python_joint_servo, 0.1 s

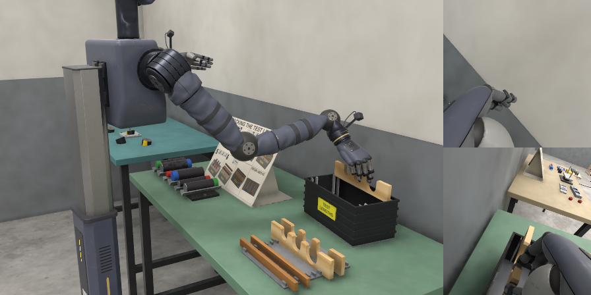R joints 37 16 11 66 -32 -85 91, 617 -531 172, 32 -9 -94, -26 -97 1, 9, tips 15 30 123, 15 64 126, 7 45 63, -10 43 56, -22 41 51. L joints 20 35 13 132 38 -72 92, 548 285 510, 68 -69 -24, -72 -70 -1, 96, tips 15 12 123, 21 -106 124, 4 -106 125, -13 -107 122, -28 -104 102. Torso joints 878. Base. Camera -540 -1343 637, 56 79 -26, 81 -58 -1
right.servo_j([0.650, 0.271, 0.194, 1.146, -0.550, -1.490, 1.589])
right.gripper.move(0.009)
right.move_thumb(0.015, 0.030, 0.123)
right.move_index(0.015, 0.064, 0.126)
right.move_middle(0.007, 0.045, 0.063)
right.move_ring(-0.010, 0.043, 0.056)
right.move_little(-0.022, 0.041, 0.051)
left.servo_j([0.352, 0.605, 0.222, 2.305, 0.657, -1.248, 1.609])
left.gripper.move(0.096)
left.move_thumb(0.015, 0.012, 0.123)
left.move_index(0.021, -0.106, 0.124)
left.move_middle(0.004, -0.106, 0.125)
left.move_ring(-0.013, -0.107, 0.122)
left.move_little(-0.028, -0.104, 0.102)
torso.move(0.878)
base.move(0.000, 0.000, 0.000)

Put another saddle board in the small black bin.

right.servo_j([0.646, 0.270, 0.198, 1.130, -0.545, -1.474, 1.597])
right.gripper.move(0.000)
right.move_thumb(0.016, 0.044, 0.120)
right.move_index(0.017, 0.047, 0.120)
right.move_little(-0.021, 0.041, 0.052)
left.servo_j([0.350, 0.606, 0.224, 2.302, 0.659, -1.246, 1.607])
